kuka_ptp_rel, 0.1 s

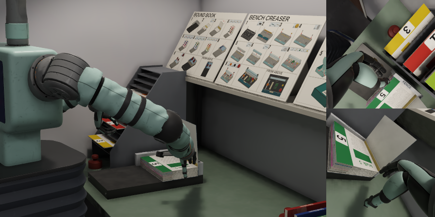R joints 54 33 -76 69 22 -19 62, 585 -68 917, 28 19 -94, 78 52 34, 70, tips 13 -2 105, 18 81 105, 3 81 105. L joints 20 33 -20 119 67 -123 -115, 465 245 1027, 88 -11 -47, 44 -21 87, 12, tips 12 -27 104, 18 -51 105, 4 -51 105. Torso joints 390. Base. Camera -561 -1433 1507, 59 78 -20, 80 -60 0

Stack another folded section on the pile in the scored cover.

R: GRIP(69.6)
L: PTP_REL {A1 0.17, A2 1.97, A3 3.06, A4 -1.79, A5 3.52, A6 0.71, A7 -2.71}
L: GRIP(11.7)
